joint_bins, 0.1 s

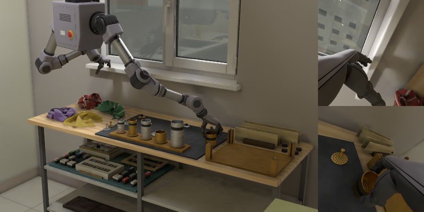R joints 6 37 53 32 -30 13, 420 -653 68, 0 0 -100, 86 -50 0, 63, tips 15 8 124, 24 85 125, 5 85 125, -11 40 66, -27 37 59. L joints -22 24 139 155 72 -163, 380 337 285, 21 55 -81, -94 -10 -31, 96, tips 15 12 123, 26 -105 124, 5 -106 125, -16 -106 122, -40 -102 103. Torso joints 646. Base. Camera -1422 -2331 970, 63 72 -28, 76 -65 1

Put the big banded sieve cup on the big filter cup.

128 128 128 128 128 128 115 128 136 128 127 124 128 128 124 128 128 128 127 128 128 127 128 128 128 128 128 128 255 128 128 128 128 128 128 128 128 128 128 128 128 128 128 128 128 128 128 128
